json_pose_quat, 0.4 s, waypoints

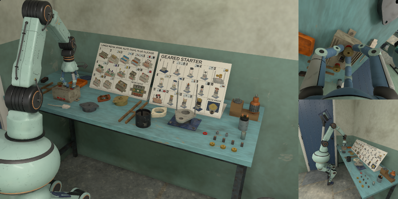R 404 119 96, 0 0 -100, -100 2 0, 26, tips 0 -21 147, 19 10 147, -18 10 147. Base. Camera -837 -961 783, 81 38 -44, 43 -90 1
{"arm": {"position": [0.404, 0.119, 0.096], "rotation": [0.002, 0.699, -0.715, -0.001], "gripper": 0.026, "thumb": [0.000, -0.021, 0.147], "index": [0.019, 0.010, 0.147], "middle": [-0.018, 0.010, 0.147]}, "base": [0.000, 0.000, 0.000]}

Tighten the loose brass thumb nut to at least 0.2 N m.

{"arm": {"position": [0.404, 0.119, 0.097], "rotation": [0.002, 0.685, -0.729, -0.001], "gripper": 0.007, "thumb": [0.000, -0.013, 0.144], "index": [0.009, 0.005, 0.143], "middle": [-0.007, 0.005, 0.142]}}
